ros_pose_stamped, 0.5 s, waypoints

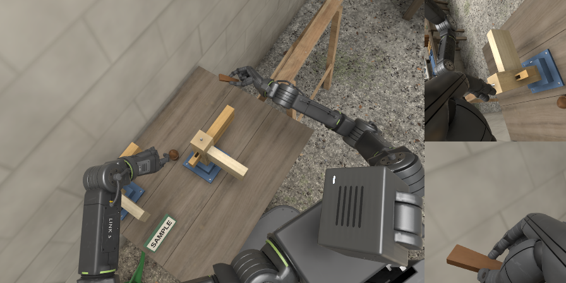R 627 -94 251, 51 79 -35, 86 -50 11, 7, tips 15 26 104, 13 52 105, 6 38 53, -8 36 48, -19 35 43. L 487 291 350, 65 -9 -76, 44 86 27, 81, tips 13 11 103, 20 -89 104, 5 -90 105, -8 -34 56, -18 -33 50. Base. Camera 142 232 1147, 33 -15 -93, -53 -85 -6
right_pose: {position: {x: 0.6274, y: -0.0937, z: 0.2509}, orientation: {x: -0.696, y: -0.435, z: -0.516, w: 0.244}}
right_gripper: {position: 0.0068}
right_thumb: {thumb_x: 0.0147, thumb_y: 0.0258, thumb_z: 0.1043}
right_index: {index_x: 0.0133, index_y: 0.0521, index_z: 0.1053}
right_middle: {middle_x: 0.0057, middle_y: 0.0381, middle_z: 0.0533}
right_ring: {ring_x: -0.0084, ring_y: 0.0358, ring_z: 0.0475}
right_little: {little_x: -0.0186, little_y: 0.0355, little_z: 0.0434}
left_pose: {position: {x: 0.4868, y: 0.2913, z: 0.3500}, orientation: {x: 0.263, y: 0.900, z: 0.049, w: 0.344}}
left_gripper: {position: 0.0806}
left_thumb: {thumb_x: 0.0131, thumb_y: 0.0106, thumb_z: 0.1032}
left_index: {index_x: 0.0201, index_y: -0.0892, index_z: 0.1042}
left_middle: {middle_x: 0.0050, middle_y: -0.0898, middle_z: 0.1051}
left_ring: {ring_x: -0.0081, ring_y: -0.0339, ring_z: 0.0556}
left_little: {little_x: -0.0178, little_y: -0.0327, little_z: 0.0505}
base: {forward: 0.0000, left: 0.0000, turn_left: 0.000}

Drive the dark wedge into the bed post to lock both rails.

right_pose: {position: {x: 0.6014, y: 0.0055, z: 0.2819}, orientation: {x: -0.622, y: -0.371, z: -0.621, w: 0.300}}
right_gripper: {position: 0.0000}
right_thumb: {thumb_x: 0.0153, thumb_y: 0.0325, thumb_z: 0.1022}
right_index: {index_x: 0.0146, index_y: 0.0437, index_z: 0.1024}
right_middle: {middle_x: 0.0057, middle_y: 0.0377, middle_z: 0.0528}
right_ring: {ring_x: -0.0089, ring_y: 0.0352, ring_z: 0.0469}
right_little: {little_x: -0.0176, little_y: 0.0345, little_z: 0.0434}
left_pose: {position: {x: 0.5068, y: 0.2262, z: 0.3560}, orientation: {x: 0.226, y: 0.895, z: -0.092, w: 0.373}}
left_gripper: {position: 0.0438}
left_thumb: {thumb_x: 0.0130, thumb_y: -0.0119, thumb_z: 0.1045}
left_index: {index_x: 0.0200, index_y: -0.0634, index_z: 0.1053}
left_middle: {middle_x: 0.0049, middle_y: -0.0670, middle_z: 0.1051}
left_ring: {ring_x: -0.0085, ring_y: -0.0338, ring_z: 0.0557}
left_little: {little_x: -0.0176, little_y: -0.0327, little_z: 0.0503}
